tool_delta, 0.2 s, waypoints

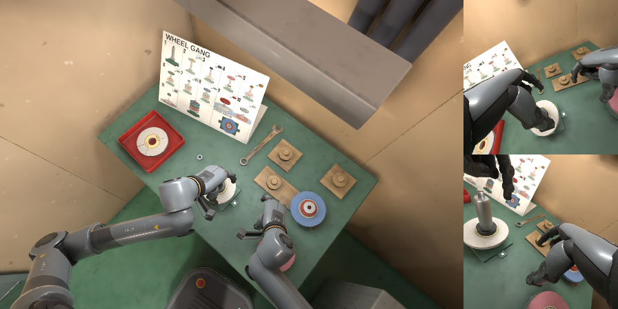R 79 937 139, -22 97 8, 38 1 92, 48, tips 17 1 124, 27 89 125, 6 44 75, -13 40 66. L -44 862 196, 17 98 -14, -53 -4 -85, 46, tips 17 -4 124, 27 -89 125, 6 -44 74, -13 -41 66. Base. Camera 1076, -2 94 34, 100 2 0

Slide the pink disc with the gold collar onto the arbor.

R463485500501500497497t500504500i500496500m500500499r500500499 L546517513501500496501t500499500i500499500m500500501r500500501 B500500500
